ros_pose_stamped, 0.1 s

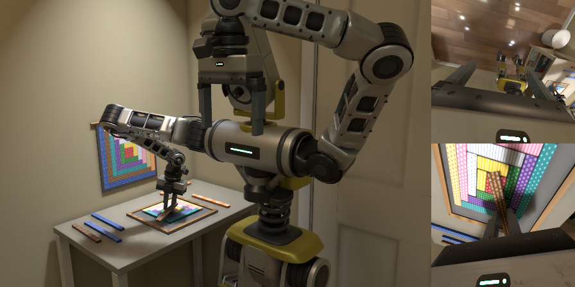R -14 -485 54, 8 -16 -98, -47 87 -18, 19. L 359 184 510, 0 0 -100, 0 -100 0, 110. Base. Camera 851 624 628, -70 -68 -22, -69 72 -3
right_pose: {position: {x: -0.0135, y: -0.4850, z: 0.0536}, orientation: {x: -0.244, y: 0.965, z: -0.090, w: 0.021}}
right_gripper: {position: 0.0187}
left_pose: {position: {x: 0.3590, y: 0.1839, z: 0.5101}, orientation: {x: 1.000, y: 0.000, z: 0.000, w: 0.000}}
left_gripper: {position: 0.1100}
base: {forward: 0.0000, left: 0.0000, turn_left: 0.000}

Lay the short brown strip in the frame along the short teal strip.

right_pose: {position: {x: -0.0552, y: -0.4444, z: 0.0508}, orientation: {x: -0.092, y: 0.989, z: -0.116, w: 0.009}}
right_gripper: {position: 0.0000}
left_pose: {position: {x: 0.3589, y: 0.1837, z: 0.5103}, orientation: {x: 1.000, y: 0.000, z: 0.000, w: 0.000}}
